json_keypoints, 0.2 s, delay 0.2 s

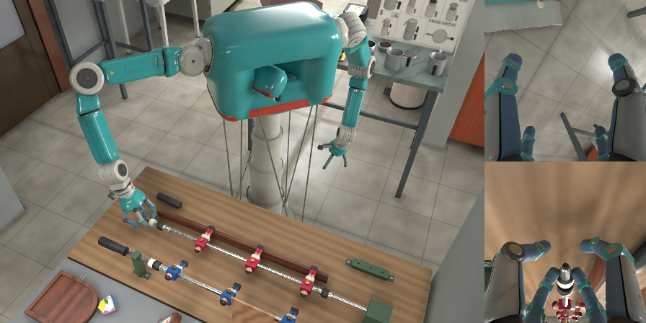R 273 -523 864, 25 28 -93, -8 96 27, 40, tips 0 -33 123, 33 0 123, 0 20 123, -20 0 124. L -69 358 588, -33 0 -94, -75 -61 27, 126, tips 0 73 123, 73 0 123, 0 -73 123, -73 0 123. Base. Camera 1241 -458 2032, -68 19 -70, 29 96 -1
{"right": {"points": [242.5, -556.4, 975.4, 275.4, -551.7, 856.3, 270.6, -494.4, 872.2], "thumb": [0.0, -32.8, 122.8], "index": [33.4, 0.0, 123.4], "middle": [0.0, 20.3, 123.5], "ring": [-20.3, 0.0, 123.6]}, "left": {"points": [-29.5, 358.6, 700.7, -124.1, 313.7, 607.0, -14.8, 402.4, 568.0], "thumb": [0.0, 72.7, 123.1], "index": [72.8, 0.0, 123.1], "middle": [0.0, -72.8, 123.1], "ring": [-72.8, 0.0, 123.1]}, "base": [0.0, 0.0, 0.000]}

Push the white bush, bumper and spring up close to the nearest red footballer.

{"right": {"points": [258.8, -538.2, 975.1, 291.7, -533.5, 856.0, 286.9, -476.1, 871.9], "thumb": [0.0, -32.7, 122.8], "index": [33.6, 0.0, 123.5], "middle": [0.0, 20.1, 123.5], "ring": [-20.2, 0.0, 123.6]}, "left": {"points": [-29.6, 358.6, 700.6, -124.2, 313.7, 607.0, -14.9, 402.4, 568.0]}}
